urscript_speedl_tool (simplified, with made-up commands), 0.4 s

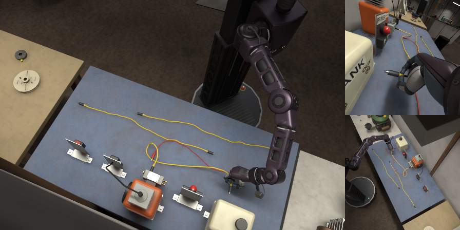R 261 1135 211, -22 93 -29, -81 0 59, 0, tips 14 30 90, 16 45 92, 5 38 55, -8 36 49, -18 35 44. Base. Camera 1197, 2 91 42, 100 -2 0

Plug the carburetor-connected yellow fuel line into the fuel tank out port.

speedl(in_tool([0.035, -0.013, 0.028, 0.00, -0.10, -0.03]), a=5)
rq_move(254)
set_thumb([0.000, 0.000, 0.000])
set_index([0.000, 0.000, 0.000])
set_middle([0.000, 0.000, 0.000])
set_ring([0.000, 0.000, 0.000])
set_little([0.000, 0.000, 0.000])
set_base([0.000, 0.000, 0.000])
